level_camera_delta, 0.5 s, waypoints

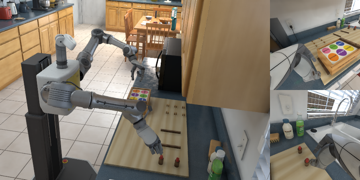R 157 797 959, 38 91 19, 43 0 -90, 12, tips 15 31 134, 17 71 136, 6 47 80, -11 43 71. L 57 768 1709, -13 91 -39, -95 0 33, 24, tips 14 -23 134, 16 -79 136, 7 -47 80, -11 -43 72. Base. Camera 907, 3 45 89, 100 -6 0

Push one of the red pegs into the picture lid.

R520550510500500499501t500499501i500500500m500500500r500500500 L500500500t500500500i500500499m499500500r500500500 B500500500
